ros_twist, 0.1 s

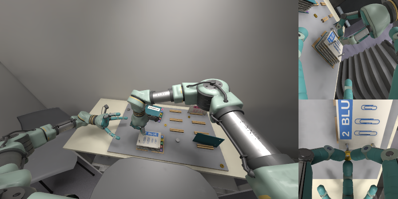R 424 110 100, 0 0 -100, -87 50 0, 11, tips 0 -14 132, 12 6 133, -12 6 132. L 427 231 131, 0 -100 0, 0 0 100, 142, tips 0 82 146, 70 -40 147, -71 -41 147. Base. Camera 109 15 629, 74 11 -67, 15 -99 0

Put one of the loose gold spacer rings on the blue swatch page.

right_twist: {linear: {x: 0.001, y: 0.000, z: -0.030}, angular: {x: 0.00, y: 0.00, z: 0.00}}
right_gripper: {position: 0.000}
right_thumb: {thumb_x: 0.000, thumb_y: 0.000, thumb_z: 0.000}
right_index: {index_x: 0.000, index_y: 0.000, index_z: 0.000}
right_middle: {middle_x: 0.000, middle_y: 0.000, middle_z: 0.000}
left_twist: {linear: {x: 0.000, y: 0.000, z: 0.000}, angular: {x: 0.00, y: 0.00, z: 0.00}}
left_gripper: {position: 0.142}
left_thumb: {thumb_x: 0.000, thumb_y: 0.000, thumb_z: 0.000}
left_index: {index_x: 0.000, index_y: 0.000, index_z: 0.000}
left_middle: {middle_x: 0.000, middle_y: 0.000, middle_z: 0.000}
cmd_vel: {linear: {x: 0.000, y: 0.000}, angular: {z: 0.00}}
